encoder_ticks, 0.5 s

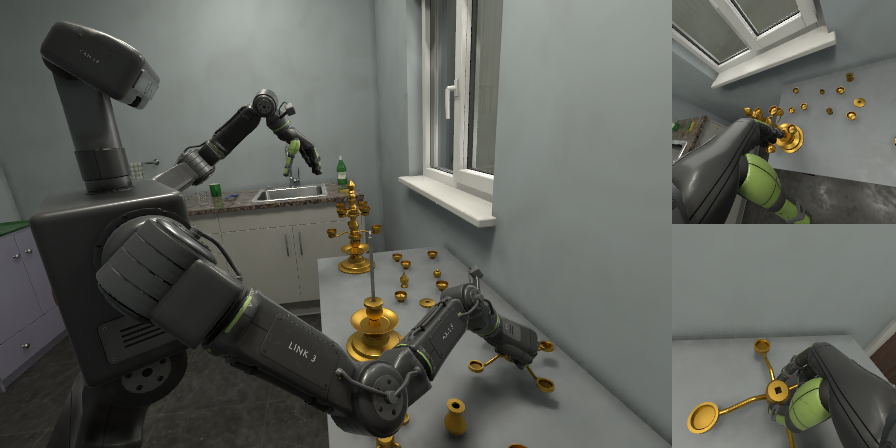R joints 38 23 -24 66 1 -63 87, 667 -342 53, 39 20 -90, 47 -88 0, 16, tips 15 24 124, 19 64 126, 7 45 63, -10 43 56, -22 41 51. L joints 103 47 -66 90 78 -100 41, 529 255 449, -10 -3 -99, -100 -3 10, 96, tips 15 12 123, 21 -106 124, 4 -106 125, -13 -107 122, -28 -104 102. Torso joints 452. Base. Camera 5 -625 572, 56 78 -28, 80 -60 -8
2482,2312,1777,2794,2058,1326,3037,16,15,24,124,19,64,126,7,45,63,-10,43,56,-22,41,51,3224,2587,1295,3073,2934,915,2517,96,15,12,123,21,-106,124,4,-106,125,-13,-107,122,-28,-104,102,452,0,0,2048

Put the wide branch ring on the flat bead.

2456,2412,1780,3030,2269,1248,2850,0,21,51,116,20,38,115,7,45,63,-10,43,56,-21,41,52,3223,2588,1295,3074,2934,916,2518,96,15,12,123,21,-106,124,4,-106,125,-13,-107,122,-28,-104,102,453,0,0,2048
